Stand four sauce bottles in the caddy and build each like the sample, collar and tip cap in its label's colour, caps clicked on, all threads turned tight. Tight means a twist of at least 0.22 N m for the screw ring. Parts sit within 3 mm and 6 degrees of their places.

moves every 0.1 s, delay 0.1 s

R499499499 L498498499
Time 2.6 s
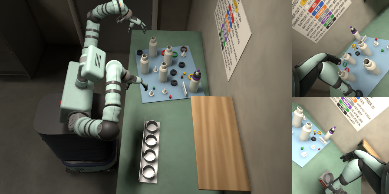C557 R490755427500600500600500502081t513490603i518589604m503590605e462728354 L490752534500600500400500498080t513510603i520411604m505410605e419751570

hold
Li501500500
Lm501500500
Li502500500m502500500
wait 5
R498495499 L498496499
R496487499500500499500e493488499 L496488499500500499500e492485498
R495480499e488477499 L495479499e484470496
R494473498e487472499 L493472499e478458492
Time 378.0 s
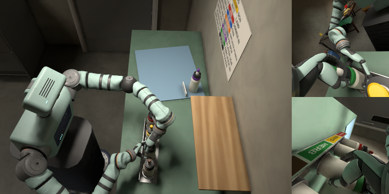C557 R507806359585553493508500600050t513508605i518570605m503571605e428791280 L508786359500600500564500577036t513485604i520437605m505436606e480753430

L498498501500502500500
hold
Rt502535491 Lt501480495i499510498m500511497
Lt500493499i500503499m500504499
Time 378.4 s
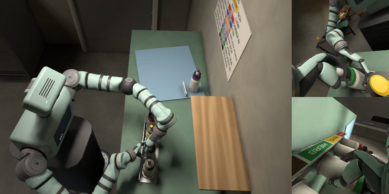C557 R507806359585553493508500600050t513508605i518570605m503571605e428791280 L508786359500600500566500575038t513487604i521436605m505435606e480753430

Lt500501500i500499500m500499500
L499498501t500501500i500499500
L499498501500496499500t500501500i500498500m500498500
L499498501500478499500t500502500i500498500m500498500
L499498501500458500500t500505500i500494500m500495500
L499498502499450500500i499494500m500495500
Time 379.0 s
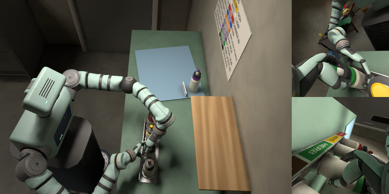C557 R507806359585553493508500600050t513508605i518570605m503571605e428791280 L508786359500600501546499589043t513489605i521434605m505433606e480753439

L498499502499448500500t500503500i499496500m500497500
L498498500499448500500i500499500
L498498499499449499500t500499500i500501500m500501500
Rt501535491 L498498499499448499500t500499500
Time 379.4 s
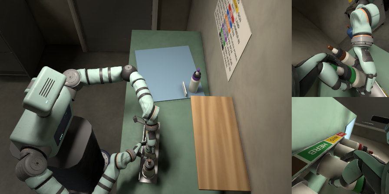C557 R507806359585553493508500600050t513508605i518570605m503571605e428791280 L508786359500600502469498595051t513492605i520429605m505429606e479744451

L498498500499448500500
L499498500499448500500
L499498500500448499500
L499498500501448499500e494471457
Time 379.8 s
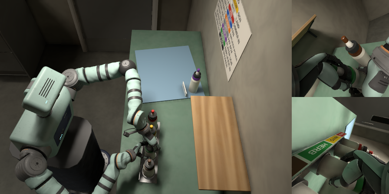C557 R507806359585553493508500600050t512508605i518570605m503571605e428791280 L508786359499600500406499535049t513492605i520430605m505430606e478732442

L499497499501448499500
L498497500501448499500
L498498500501452499500
L499497500501470499500
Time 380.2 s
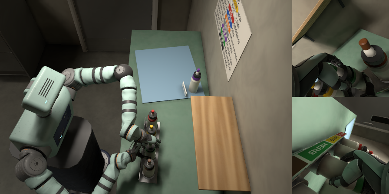C557 R507806359585553493508500600050t512508605i518570605m503571605e428791280 L508786359500600499406500467049t513491605i520430605m505430606e472722421

L499497501501490500500
hold
L498499501
Lt500497500i500503500m500504499
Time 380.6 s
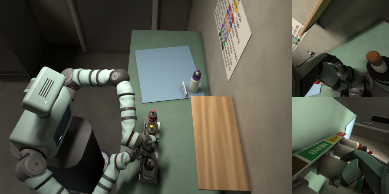C557 R507806359585553493508500600050t512508605i518570605m503571605e428791280 L508786359500600500413500451049t513491605i520430605m505430606e471721418

Lt500495500i500505500m500506499
Li500505500
L498499501t500496500i500505500m500505500
Lt500501500i500505500m500499500
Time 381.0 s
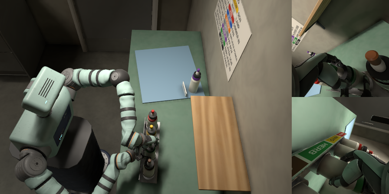C557 R507806359585553493508500600050t513508605i518570605m503571605e428791280 L508786359500600500413500451041t513488605i520435605m505434605e471721418

Lt499500500i500501500m500501500
L499499501500503500500t501485498i499506499m500506499
L499499501500517500500t502471492i499513497m500514496
L499499501500533500500t503468490i498515496m500515495
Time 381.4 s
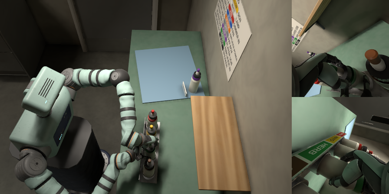C557 R507806359585553493508500600050t513508605i518571605m503571605e428791280 L508786359500600500408500462037t513486604i520436605m505436605e472722421

L499499502500540500500t502466488i498517495m499517494
L499499502500542500500t502466487i498518495m499518494
L499499501500542501500
L499499501499541501500
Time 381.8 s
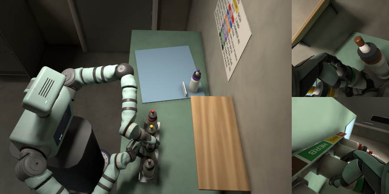C557 R507806359585553493508500600050t513508605i518570605m503571605e428791280 L507786359500600501401500516036t514484604i520436605m505436605e477730438

L499499501499541500500
L500498501499539500500
L500498501499524500500
L499498501499508500500
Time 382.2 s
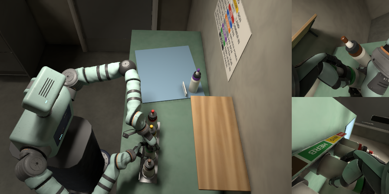C557 R507806359585553493508500600050t512508605i518570605m503571605e428791280 L508786359500600501426500567036t514485604i520436605m505436605e478738448

L499498500
hold
hold
L499499500500508500500
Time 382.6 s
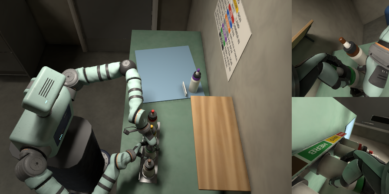C557 R507806359585553493508500600050t512508605i518570605m503571605e428791280 L508786359500600500428500569036t514485604i520436605m505436605e478739449

L499499499500515500500
L499498500500517501500
L499498500500518500500
L499498500500518500500
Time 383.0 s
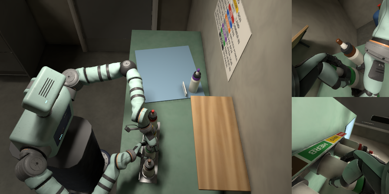C557 R507806359585553493508500600050t512508605i518570605m503571605e428791280 L508786359500600501445499583036t514485604i520437605m505436605e479742450

L499498500500517500500
L499499500499517500500
L499499500499517500500
L499498500500517500500
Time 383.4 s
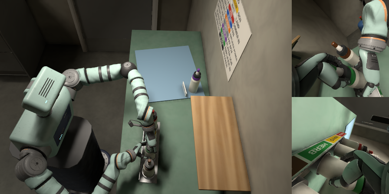C557 R507806359585553493508500600050t512508605i518570605m503571605e428791280 L508786359500600500472500596036t514485604i520437605m505436605e479747450

L499498500500517500500
L498498500500513500500
L498498500500508500500
L499498500499506500500t501466488
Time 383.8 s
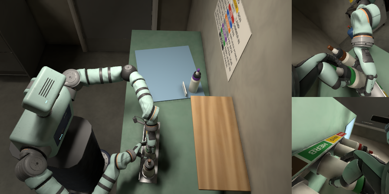C557 R507806359585553493508500600050t513508605i518570605m503571605e428791280 L508786359500600501490499600036t514485604i520437605m505436605e479749448

L499499500500506500500
L499499500500506500500
L498498500500506500500
L498498500500510500500
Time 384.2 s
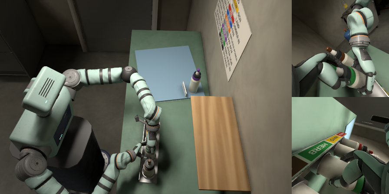C557 R507806359585553493508500600050t513508605i518570605m503571605e428791280 L508786359499600501499499600036t513485604i520437605m505436605e480751447

L499498500499515500500
L499499500499517500500
L499499500500518500500
L499498500500518500500
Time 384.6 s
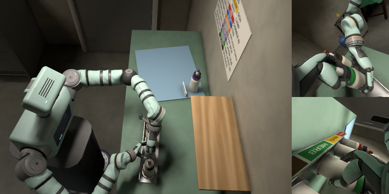C557 R507806359585553493508500600050t513508605i518570605m503571605e428791280 L508786359499600500525500597036t513485604i520437605m505436605e480753442

L498498500500517500500
L498498500500517500500
L499498500500517499500
L499498500500511499500
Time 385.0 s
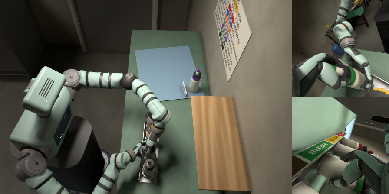C557 R507806359585553493509500600050t513508605i518570605m503571605e428791280 L508786359499600501546500589036t515485604i520437605m505437605e480753435

hold
Lt497465487
hold
L498498501499502500500
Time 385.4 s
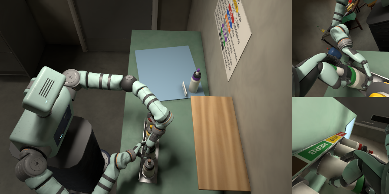C557 R507806359585553492509500600050t513508605i518570605m503571605e428791280 L508786359500600501551499586036t516485604i520437605m504437605e480753435

L498498501499508501500
L498498501499514501500
L498498501500516500500
L498498501500517500500
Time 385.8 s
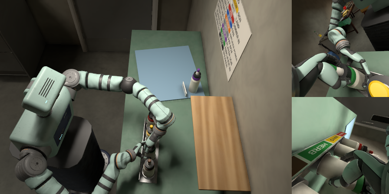C557 R507806359585553492509500600050t513508605i518570605m503571605e428792281 L508786359499600500565500576036t516485604i519436605m504437605e479753430

L498498501500517500500t495465487i499518496m501516494e496503474
Rt500534491 L498498501500516500500
L498499501500511500500
R499498501500500500500 L498498501500495500500t492466487
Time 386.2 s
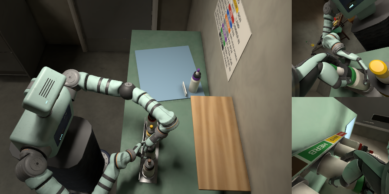C557 R507806359585553491510500600050t514509605i517571605m503571606e428792281 L508786359499600500579501562035t518485604i519436605m504437605e478753422

hold
hold
hold
Lt492466487
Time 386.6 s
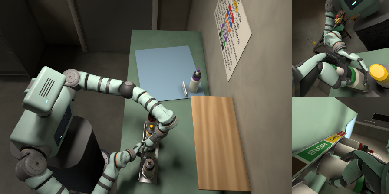C557 R507806359584553490511501599050t514509604i517571605m503571606e428792281 L508786359499600500574501568036t516485604i519436605m505437605e479754425

Rt498534491i500475495m501485496 L498498500500504500500
L497498500500509499500
L497499500500510499500e496501483
hold
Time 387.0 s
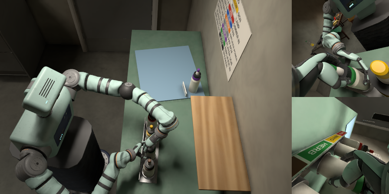C557 R507806359584553490512500599050t514508604i517571605m503571605e428792281 L508786359500600500579500561036t516485604i519436605m505437605e478754421

Lt490466487
hold
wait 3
L497498502t489466486
Rt496534491i500476495
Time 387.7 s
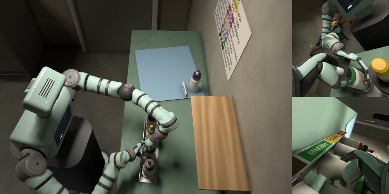C557 R507806359584553490512500599050t514508604i517571605m503571605e428793281 L508786358500600500579500561036t516485604i519436605m504437605e478754421

hold
hold
Lt496481495i500510498m501509497
L498498501499503501500t499498500i500501500m500501500
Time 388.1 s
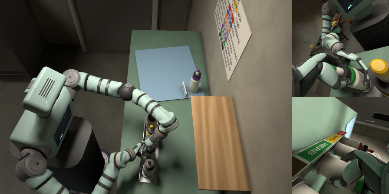C557 R507806359584553490512500599050t514508604i517571605m503571605e428793281 L508786359500600500579500561036t515485604i519436605m504437605e478754422

Lt500501500i500499500m500499500
L497498501500498500500t498501500i500498500m500498500
L497499501500480500500t498501500i500497500m500498500
L498499501500462500500t498501500i500497500m500497500
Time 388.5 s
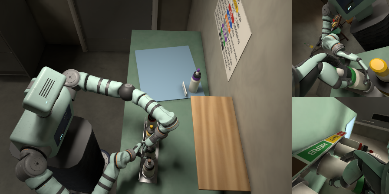C557 R507806359584553491510500599050t512508604i518570605m503570605e428792281 L508786359500600500576500565041t517488604i519435605m504435605e479756426

L499498502500454500500t497507500i500494500m500494500
L499498501499451500500t497506500i500496500m501496500
R499498499 L499499500499451500500t497503500i501498500
L498499500499451500500t498499500
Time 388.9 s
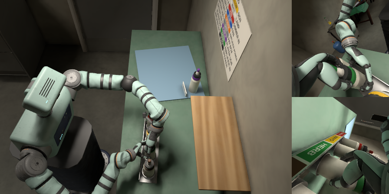C557 R507806359584553492510500600050t510508604i518570605m503571605e428792281 L508786359500600501515499599051t514494604i519430605m505430605e480759445

L498498500499451500500
Rt501535492m501486497 L499498500499455500500t500498500
L499498499499473500500
L499498499499491500500
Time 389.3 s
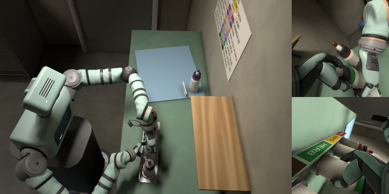C557 R507806359584553492510500600050t511508604i518570605m503571605e428792281 L507786359500600500450500586050t513492604i520430605m505430605e479752450

hold
L498498500500500500500
L498498500
hold
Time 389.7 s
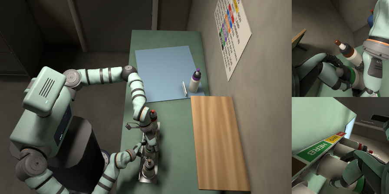C557 R507806359584553492510500600050t511508604i518570605m503571605e428792281 L507786359500600499446500584049t513492604i520430605m505430605e479752450

hold
Rt502535491i499477496
hold
L500499499
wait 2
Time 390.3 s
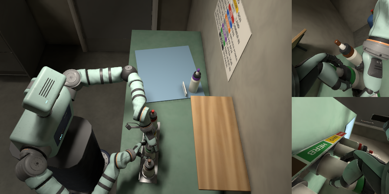C557 R507806359584553492510500600050t511508604i518570605m503571605e428792281 L508786359500600499446500584049t513492604i520430605m505430605e479752450

hold
Lt500495500i500505500m500505500
L499497501501500500500
Lt500495500i500505500m500505500
Rt503535492 Lt500501500i500505500m500505500
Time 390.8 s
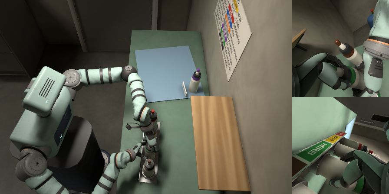C557 R507806359584553492510500600050t511508604i518570605m503571605e428792281 L508786359499600500446500584041t513488604i520434605m505435605e479752450

Lt500501500i500505500m500500501
L499499500i500505500m500499500
Lt501485498i499505499m500506498
L499499500500501500500t502473494i499510498m500512496
L498499500500507500500t501481497i499507499m500508498
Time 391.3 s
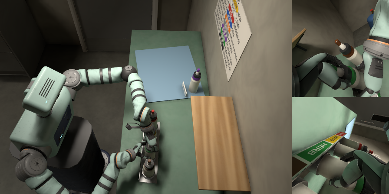C557 R507806359584553492510500600050t512508605i518570605m503571605e428792281 L508786359499600500447500585037t513487604i520437605m505436605e479752450

L498498500500514499500t501480496i499510498m500510498
L499498500500518500500t500477494i498512497m500511496
L499498500500518500500t499473493i498514497m500513496
L499499500500518500500t497469491i499516496m500514496
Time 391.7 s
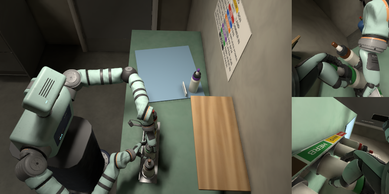C557 R507806359584553491510500599050t513508605i517570605m503571605e428792281 L508786359500600500472500596036t519486604i519436605m505438605e479755449

L499498500500518500500t496466489i499518495m500515495
L499498501500519500500t494465488i499520495m500515495
L498498501499518500500t492465487
L498499500499511500500t491466487
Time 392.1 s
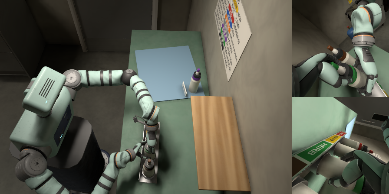C557 R507806359584553490511501599050t515508605i517570605m503570605e428792281 L508786359500600500496500600035t521484604i519435606m504439605e479757447

L498499500500504500500
Rt498535492 Lt489467487i500522494
hold
R499499500500500500500 Lt488466487
hold
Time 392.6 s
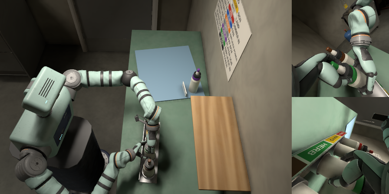C557 R507806359584553490512501599050t515508605i517571605m503571605e428793281 L508786359500600500497500600035t520485604i520435606m504439605e480757447

hold
Lt489466487i498521494
R499498500500500500500
Rt497535491
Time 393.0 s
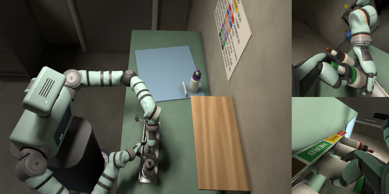C557 R507806359584553489513501599050t515508605i517571605m503571605e428793282 L508786359500600500497500600035t518485604i521435606m504439605e480757447

Lt489467487
hold
Rt498532493i500477496m501487497 Lt492468488i498520495
R499499500500497500500t497516498i500489499m500493499 Lt495484496i499510498m501507498
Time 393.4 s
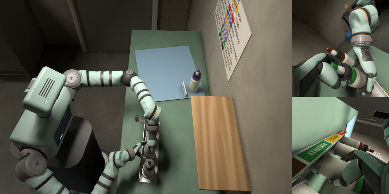C557 R507806359584553487514501599050t515509605i517571605m503571605e428793282 L508786359500600500497500600035t515485604i521435605m504438605e480757447

R500499500501495500500t500499500i500501500m500499500 Lt501500500i500499500m500500501
Rm500501500 Lt501501500m500499500
Rt500499500i500501500m500502500 L499498500t500501500i500499500m500498500
R499499501t500499500i500502500m500502500 Lt499501500i500498500m500498500
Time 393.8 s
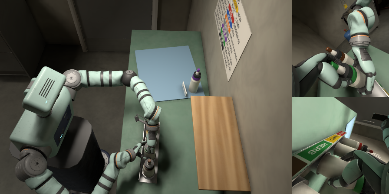C557 R507806359584553491511500599054t515506605i517573605m503573605e428792281 L508786359500600500498500600040t517487604i521433605m504437605e480757447

Rt500497500i500503500m500503500 Lt499502500i500497500m500497500
Rt499490500i500509500m500508500 Lt497509500i500492500m501490500
Rt499489500i500509500m500509500
Rt499494500i500505500m500506500 Lt497505500i499497500m501494500
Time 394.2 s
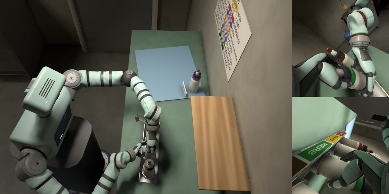C557 R507806359584553491510500599070t514497605i517581606m503580606e428792281 L508786359500600500498500600054t515494604i521426606m505429605e480757446

Rt499499500
hold
Rt499501500
hold
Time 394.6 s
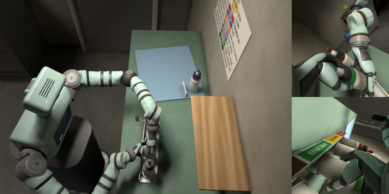C557 R507806359584553492510500599073t513496605i517582606m503582606e428792281 L508786359500600500498500600056t513495604i520426606m505427605e480757446

L499498501
R493499501 L499491501500493500500
R483499502 L499481500501482500500
R476499505500499500500 L498473500501473500500t500499500
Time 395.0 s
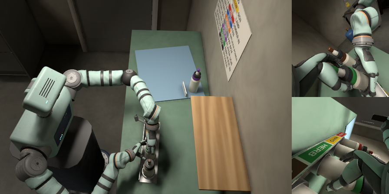C557 R503806360584553492510500600073t513497605i517582606m503582606e427793280 L508781359499600501480499598056t513495604i520426606m505427605e480754448

R473500509 L498469500500469499500
R478500516 L498469501500469499500
R488499524 L499471503500468500500
R496499529 L500476507500468500500
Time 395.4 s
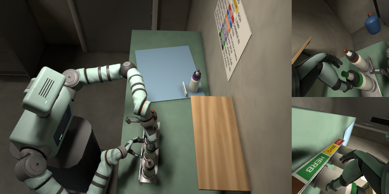C557 R496806366584553492509500600073t513497605i517582606m503582606e426798284 L508770359500600501441499581055t513494604i520426606m505427605e478739449

R500499531 L500483512500468500500
R503498530500499500500 L501490519500468500500
R507498528 L501496525500468499500
R514498521 L501501528500468499500
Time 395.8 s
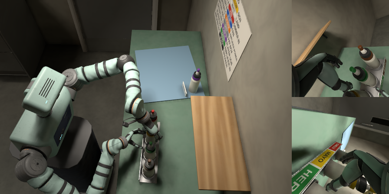C557 R498806379584553493509500600073t513497605i517582606m503582606e432800295 L509765367500600501410500543055t513494604i520426606m505427605e476728451

R522498510 L501503529500468500500
R524498503 L501503528500470500500
R519498499 L501503525500473500500
R512498498 L500502518501480501500
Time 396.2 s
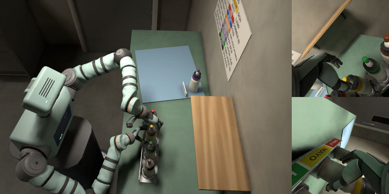C557 R508806382584553493508500600073t513497605i517582606m503582606e436796299 L510767380501600500400501499055t513494604i520426606m505427605e473721454

hold
hold
hold
hold
